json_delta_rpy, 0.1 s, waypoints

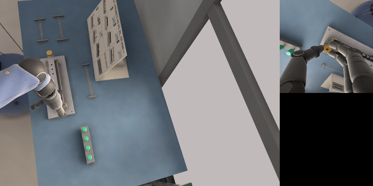R 629 -398 964, 0 0 -100, -65 76 0, 13, tips 0 -19 176, 15 16 177, -15 17 177. Base. Camera 876 -682 2002, 13 36 -93, 99 6 16

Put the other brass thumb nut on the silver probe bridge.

{"arm": {"position": {"x": -1.4, "y": 0.9, "z": 0.5}, "rotation": {"roll": -0.1, "pitch": 0.1, "yaw": -34.4}, "grip": 0.00, "thumb": {"thumb_x": 0.0, "thumb_y": 22.3, "thumb_z": -10.2}, "index": {"index_x": 0.0, "index_y": -19.1, "index_z": -8.5}, "middle": {"middle_x": 0.0, "middle_y": -16.5, "middle_z": -6.7}}}
